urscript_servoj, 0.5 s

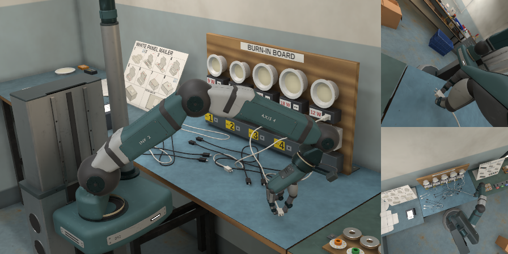R joints -45 46 71 101 167, 413 339 49, -12 8 -99, -57 -82 0, 4, tips 15 32 124, 16 59 126, 7 44 65. Torso joints 473. Base. Camera 1127 -664 802, -67 64 -38, 70 71 -5
servoj([-0.7792, 0.8071, 1.2330, 1.7620, 2.9096])
rq_move(244)
set_thumb([0.015, 0.032, 0.124])
set_index([0.016, 0.059, 0.126])
set_middle([0.007, 0.044, 0.065])
set_torso([0.473])
set_base([0.000, 0.000, 0.0000])

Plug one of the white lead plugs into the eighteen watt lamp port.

servoj([-0.7608, 0.6163, 1.4954, 1.3830, 2.3003])
rq_move(255)
set_thumb([0.017, 0.045, 0.121])
set_index([0.018, 0.048, 0.122])
set_middle([0.007, 0.045, 0.063])
